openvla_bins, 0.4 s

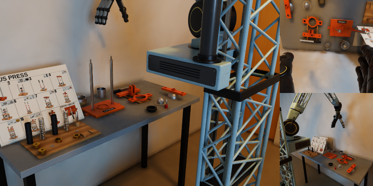R -144 -405 1547, -1 94 34, -71 23 -67, 152, tips 0 -92 176, 30 90 178, 0 90 178, -30 90 178. Base. Camera 629, 1 -94 -34

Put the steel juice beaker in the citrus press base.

113 180 160 128 139 132 233 128 137 128 128 119 128 128 119 128 128 119 128 128 128 128
